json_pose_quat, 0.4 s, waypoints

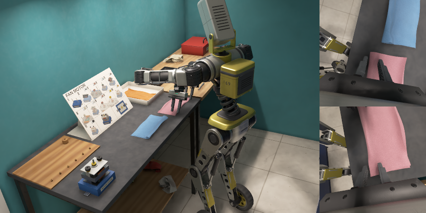R 333 -23 24, -12 40 -91, 94 35 4, 29. L 263 161 24, -11 41 -91, 94 35 4, 30. Base. Camera -991 1304 970, 68 -56 -47, -66 -75 -7
{"right": {"position": [0.333, -0.023, 0.024], "rotation": [0.166, -0.554, -0.804, -0.137], "gripper": 0.029}, "left": {"position": [0.263, 0.161, 0.024], "rotation": [0.165, -0.554, -0.804, -0.139], "gripper": 0.030}, "base": [0.000, 0.000, 0.000]}

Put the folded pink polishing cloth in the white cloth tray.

{"right": {"position": [0.333, -0.023, 0.014]}, "left": {"position": [0.263, 0.162, 0.014], "rotation": [0.165, -0.554, -0.804, -0.138], "gripper": 0.033}}
